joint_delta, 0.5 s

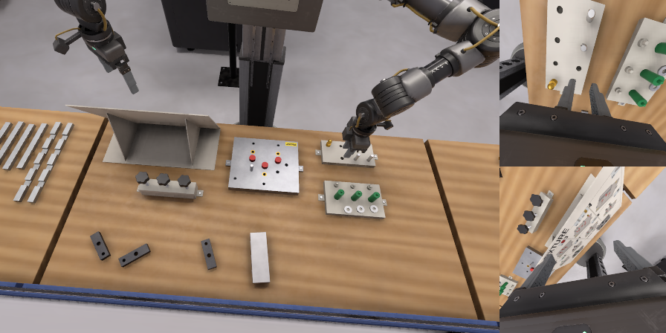R joints 134 49 -133 125 -69 18 -167, 430 -360 333, 0 0 -100, -56 -83 0, 110. L joints 86 53 -118 116 -62 -15 63, 406 358 93, 0 -1 -100, 100 6 0, 28. Torso joints 881. Base. Camera 942 57 857, -48 -4 -88, -14 99 3

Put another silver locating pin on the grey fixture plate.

R501500500499499502499500 L503582468476537505390500 T499 B500500500
